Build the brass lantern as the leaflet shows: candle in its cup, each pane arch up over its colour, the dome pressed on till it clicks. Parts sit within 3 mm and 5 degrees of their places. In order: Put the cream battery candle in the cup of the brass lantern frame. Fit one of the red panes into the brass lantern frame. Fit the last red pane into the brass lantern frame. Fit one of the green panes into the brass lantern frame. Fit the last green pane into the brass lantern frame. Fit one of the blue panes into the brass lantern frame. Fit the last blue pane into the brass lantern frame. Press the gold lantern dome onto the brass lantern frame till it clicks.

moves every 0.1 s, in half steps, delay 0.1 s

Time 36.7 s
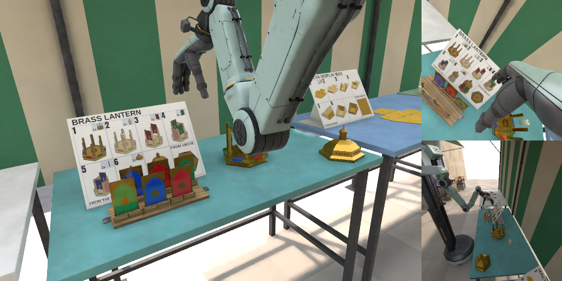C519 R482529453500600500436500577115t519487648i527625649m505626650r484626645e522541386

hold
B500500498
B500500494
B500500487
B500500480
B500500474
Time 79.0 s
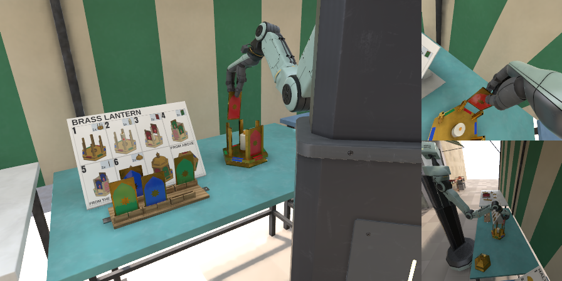C519 R523545530488599499441494581000t520547648i531566650m508565650r486552568e561532434

R506506503
R506506503
R503508501501500497500
R497510499
R493508495503500496500
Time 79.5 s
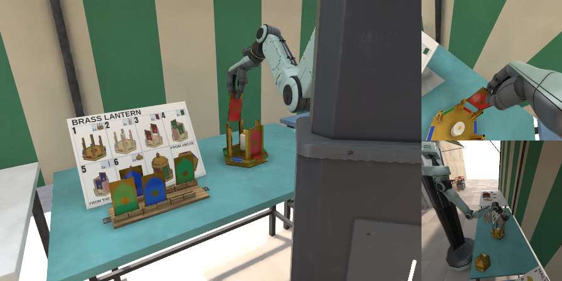C519 R524548530489599499441495581000t520547648i531566650m508565650r486552568e562533434

R493508495504500495500
R494506494504500495500
R496502497501500497500
hold
hold
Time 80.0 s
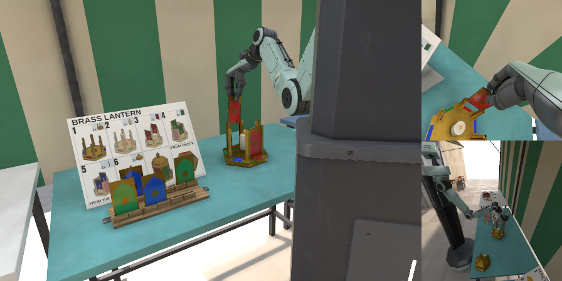C519 R522549530492600501441495581000t520547648i531566650m508565650r486552568e560534432

hold
hold
R495514496503500494500
R489532492508500489500t500510496m500494497r500500499
R488548491506502490500
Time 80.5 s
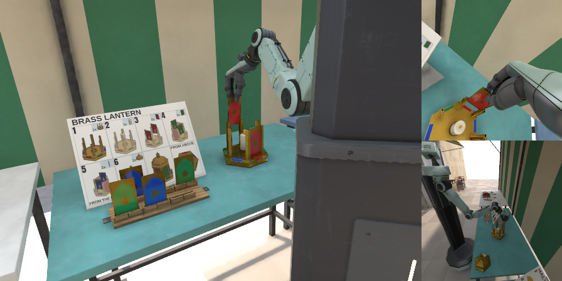C519 R521553529497600503441495581000t520547648i531566650m508565650r486552568e559535430

R492560493503502494500
R497570499
R500574500
R500564500
R499550498
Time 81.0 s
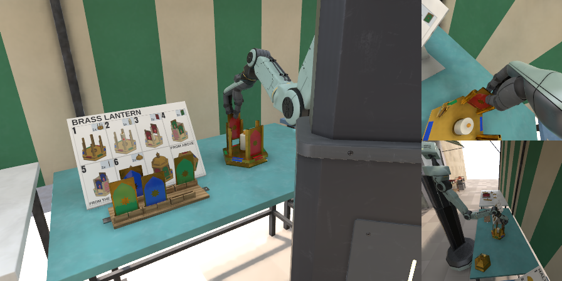C519 R520571529499600504442496581000t520547648i531566650m508565650r486552567e559539424

R499534498
R499524498t500508498i499496499m500496498
R500512500t500503499i500499499m500499499
Rt500499500i500501500m500501500
R502502499
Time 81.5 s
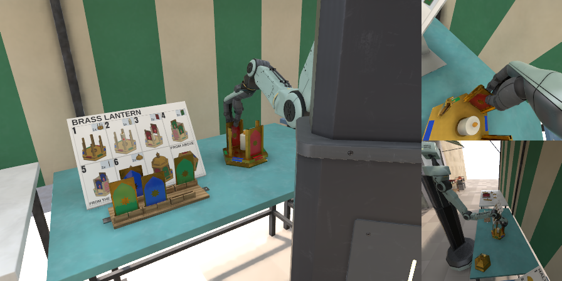C519 R520577528499600505442496581001t520546648i531566649m508566650r486552567e559540422

Rt500499500i500501500m500501500
Rt500499500i500501500m500501500
R500500500t500497500i500503500m500503500
Rt500494500i500505500m500507500r500499504
Rt500495500r500499506
Rt500497500r500499506
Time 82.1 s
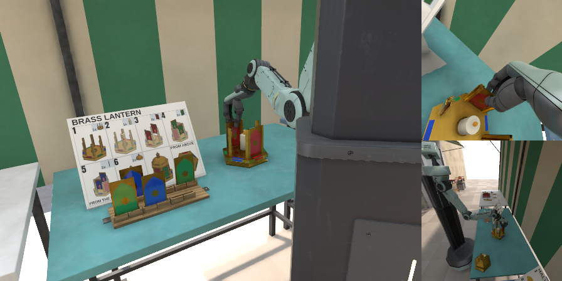C519 R520577528499600505442496581011t519541648i531571649m508571650r486551569e559540422

Ri500502500r500499507
Rr501499506
Rr501498505
hold
Rr500499502
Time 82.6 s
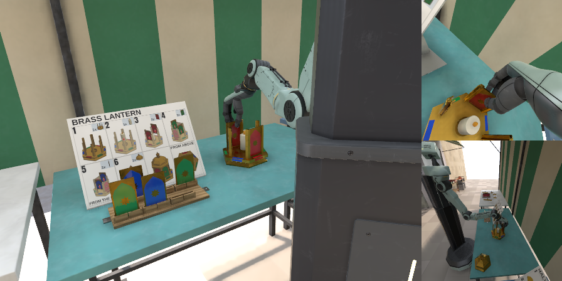C519 R520577528499600505442496581015t520539648i531573649m508573650r487548579e559540422

R500496500
R500472500
R498446496
R486432478503502496500
R470434457504504491500t500499501
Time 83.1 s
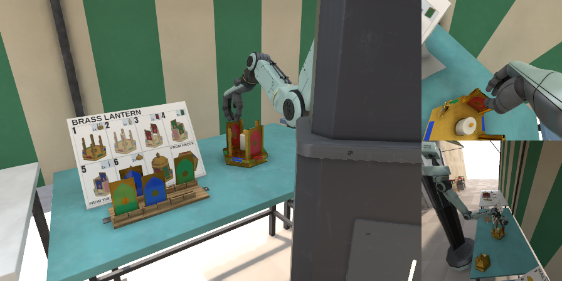C519 R519567527500600506442495581015t520539648i531573650m508573650r487548580e558540422

R456456435503506489500
R446482418502504492500t500499500
R442500411501504493500
R441506409501504493500i500501501m500501500
R440508410502504492500
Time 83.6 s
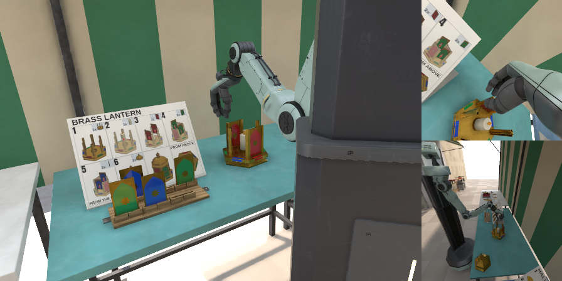C519 R505561505508599509446497584017t519538649i531574650m508574650r487548580e553546408

R440510410502504492500i500501500
R440508412501504493500
R442508411501504493500t500499500m500501500
R442510411502504492500
R442510411502504492500
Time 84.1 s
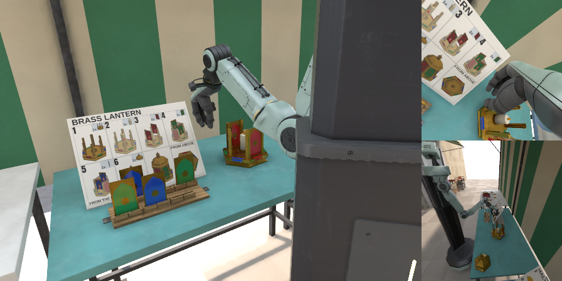C519 R489564480516598512449498586019t519537649i531575650m508575650r487548580e549550394

R442508411501504493500
R440510412500504496500i500501500
R442516415502504495500
R449524423501504493500
R464530447499502494500
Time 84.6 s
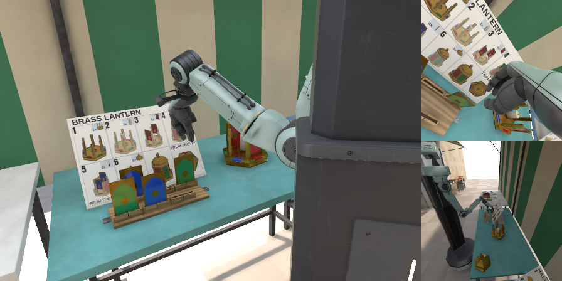C519 R473567456523596513453499588019t519537649i531575650m509575650r487548580e545550386

R482532471
R494520489500500500500
R499508498500500500500
hold
hold
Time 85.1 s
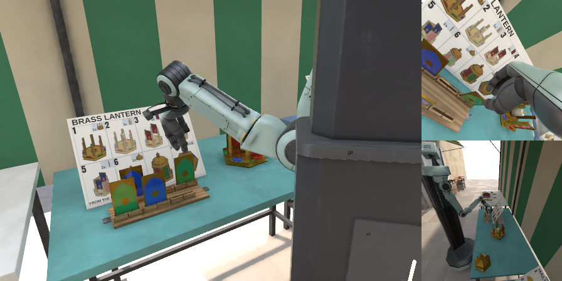C519 R471572452524596513454500589019t519537648i531576650m509575650r487548580e545551384

hold
R501522502m500499500
R504544503t501504499i499498500m500497499r500500499
R503548501t500501500i500499500m500498500r500501500
R500538500i500501500r500501500
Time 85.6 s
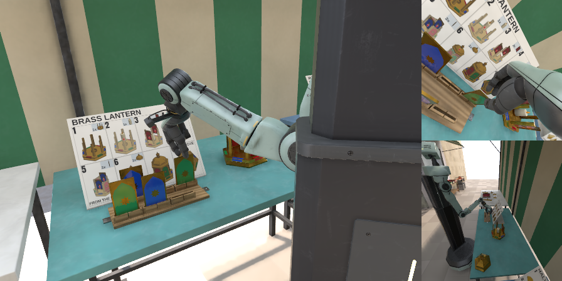C519 R471579453525596513454500589016t520539648i530574650m508573650r487548579e547551383

R500522500t500503499i500499499m500498499r500500499
Rt500500501i500499500m500499500r500499500
Rt500500501i500500501
Rt500503499i500499500m500498499r500500499
Rt500502500i500499500m500498500r500501500
Rt500505500i500495500m500495500
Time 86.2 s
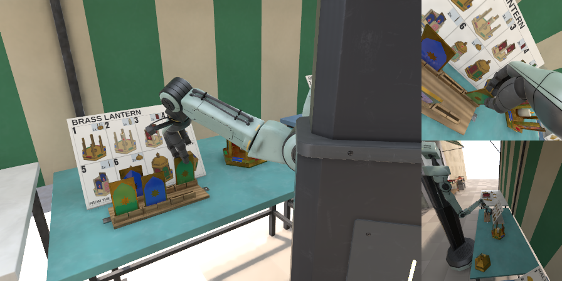C519 R471582453524596513453500589012t520542648i531574650m508571649r487548579e548552383

Rt500502501r500500501
Rt500504500i500495500m500495500
Rt500505500i500494500m500495500
Rt500505500i500494500m500495500
Rt500499500i500494500m499500500
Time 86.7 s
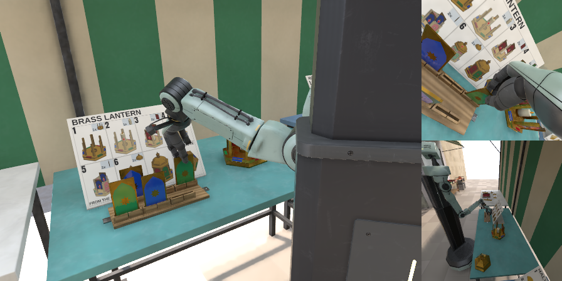C519 R471582453524596513453500588002t520545649i531566650m509565650r487549580e548552383

Rt500503499i500499499m499498499
Rt501509497i499498498m499497498r500500498
Rt501514495i499497498m500494497r500500496
hold
Ri499495498r500500496
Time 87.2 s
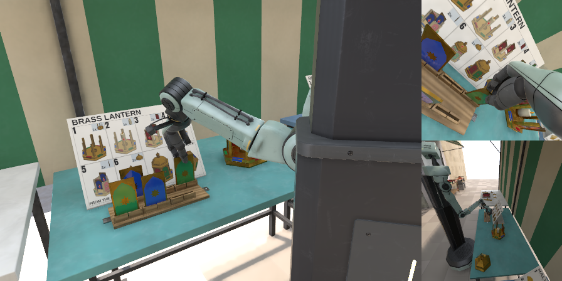C519 R471582453524596513453500588000t520547648i531566650m508565650r487549576e548552383

Rr500500497
Rr500500497
Rr500501497
hold
R500496500r500501497
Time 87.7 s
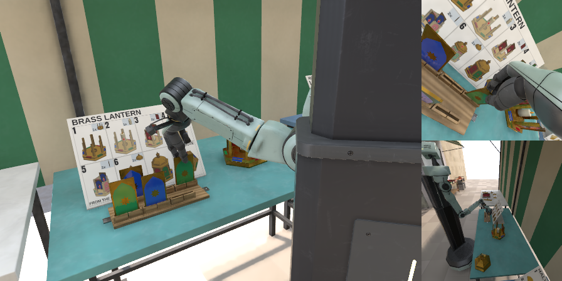C519 R471582453524596513453500588000t520546648i531565649m509565650r487549572e548552383

R500472500
R503446501500498500500t501511497r500501497
R509426504500488500500
R517418511501478497500
R538424527503474496500r500501499
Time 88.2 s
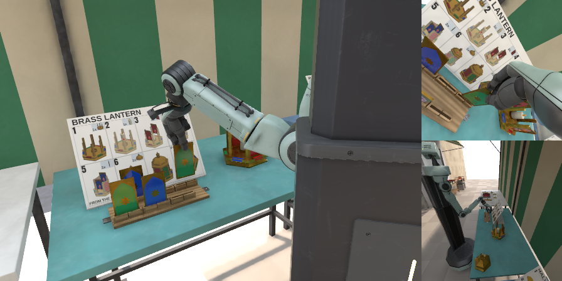C519 R473567454523596516446499584000t520547649i531566650m509565650r487551568e546551384

R559436545504472498500
R571448555502470499500
R575452557502468499500
R577458558504468498500
R577460558505470497500
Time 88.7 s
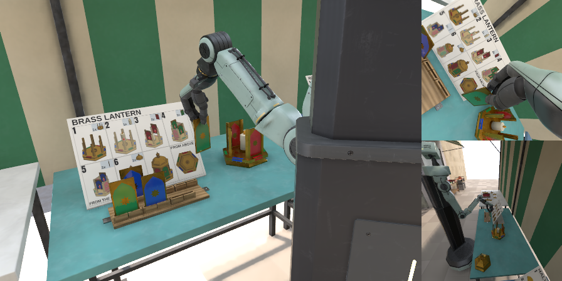C519 R492552469518595525423498564000t520547649i531566650m509565650r487551568e553551390

R577462558504470498500
R577464558504470498500
R578466560504470498500
R578468560504470498500
R581470561504468498500
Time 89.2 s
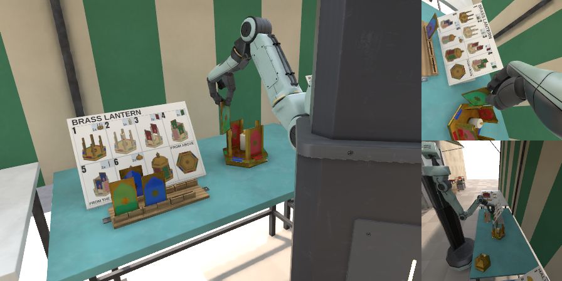C519 R513542486510594533408497538000t520547649i531566650m509565650r487551568e558549403

R582474562502468499500
R583476564503468501500
R583476564504468500500
R585480563504470500500
R582486562503472501500
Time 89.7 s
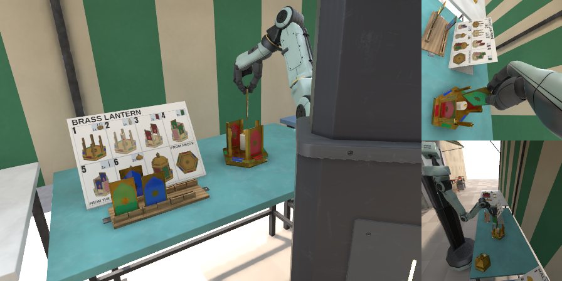C519 R536535503498592538400495507000t520547649i531566650m509565650r487551568e569541422

R564506550502478499500
R542528532502484499500
R519540515
R504540503
R499526498
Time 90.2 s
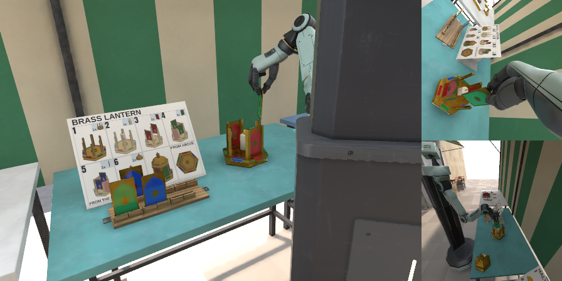C519 R546543511493592539400495494000t520547649i531566650m509565650r487551568e575539426

hold
hold
R500500500500498500500
hold
hold
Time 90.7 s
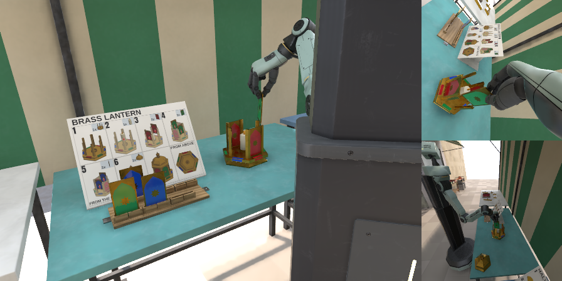C519 R546544511493592539400495494000t520547649i531566650m509565650r487551568e575539425

R500500500500498500500
R502504504502494499500
R504506507502492499500
R505506504502494499500
R504504503
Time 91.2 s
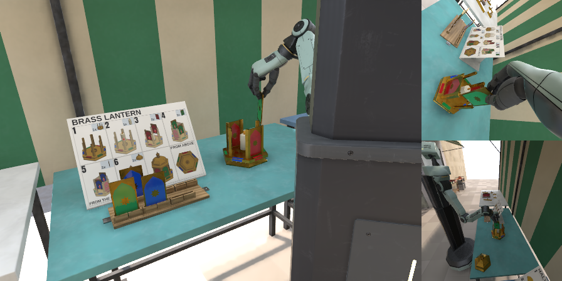C519 R547545512492591540401496489000t520547649i531566650m509565650r487551568e575538426

R500506500
R499510498
R500510496
R501506493
R500506496
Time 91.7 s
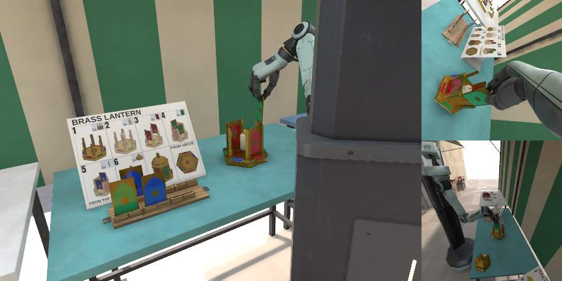C519 R547547512492591540401496489000t520547649i531566650m509565650r487551568e575539425

R500508500497500499500
R497508504
R497506506495500498500
R498506508495500498500
R499504507495500498500
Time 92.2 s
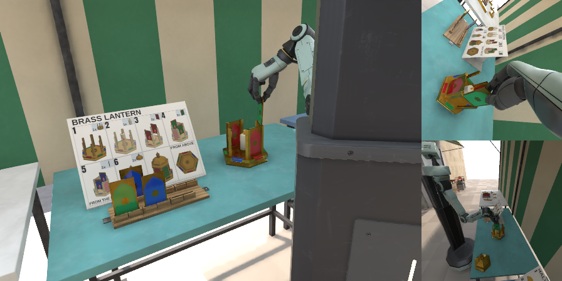C519 R546549513493593537401497489000t520547649i531566650m509565650r487551568e574538426

R501502502497500499500
R500500500
hold
hold
hold
R497514506495500498500
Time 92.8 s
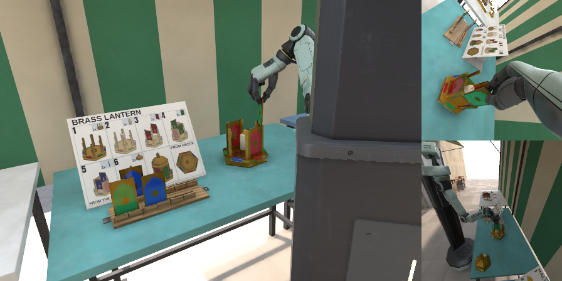C519 R546550513493593535401497489000t520547649i531566650m509565650r487551568e574538427

R496530514486500496500
R496544514486502496500
R496558509492502498500
R497570504
R500572500i499496499m499493497
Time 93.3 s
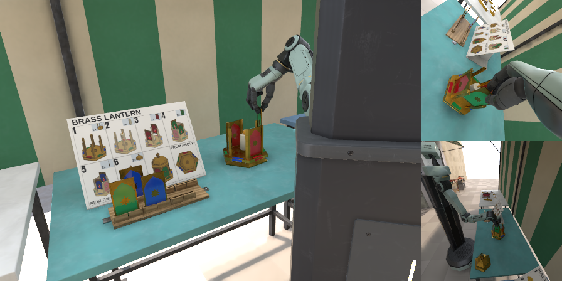C519 R545564516496596527401498490000t520547649i531565649m509565650r487551568e573537428

R501564497
R500550500
R500536500
R500524500t501509497i499497499m499496498
R500514500t500503499i500499500m500499499
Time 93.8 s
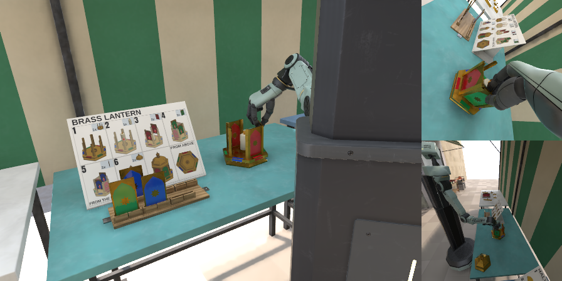C519 R546576515496596527401498490000t520546649i531565650m508564650r487551568e573540424

Rt500499500i500501500m500501500
hold
Rt500499500i500501500m500501500
Ri500502500m500501500
Rt500497500i500503500m500504500
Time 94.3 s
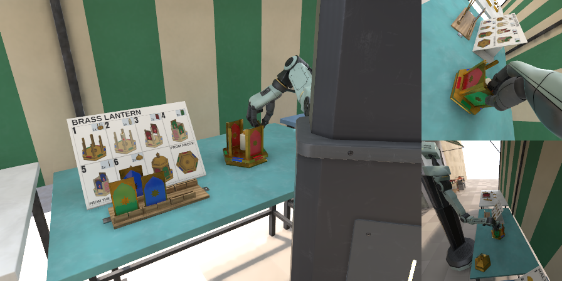C519 R545577515496596527401498490004t520544649i531567650m508566650r487551568e573540424

Rt500493500i500506500m500507500r500499503
Rt500494500r500498507
Rt500497500m500504500r500497508
Rr500498508
hold
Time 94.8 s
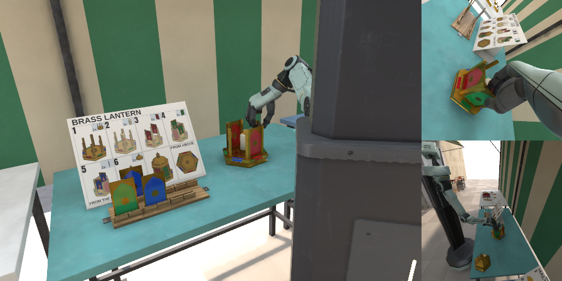C519 R545577515496596527401498490016t519538649i531573650m508573650r487548576e573540424

Rr500500503
Rr500500502
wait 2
R500472500
R496442497
R483432486497512499500
